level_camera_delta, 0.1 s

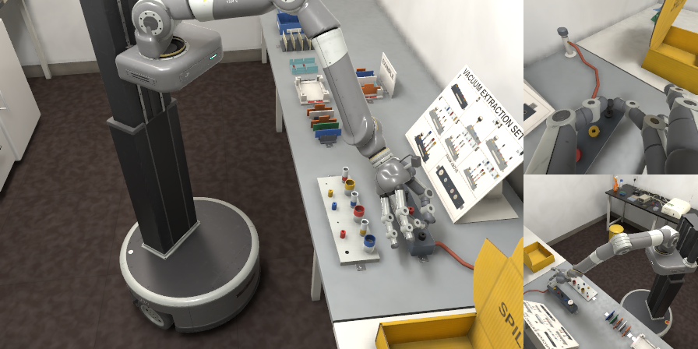R 390 896 819, 54 56 -63, -75 -2 -66, 7, tips 0 -17 175, 30 98 176, 0 13 178, -30 98 175. Base. Camera 1006, -2 67 75, 100 3 0

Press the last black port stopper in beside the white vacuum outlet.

R500500500500500500493t500519492i500500500m500473486r500500500 B500500500
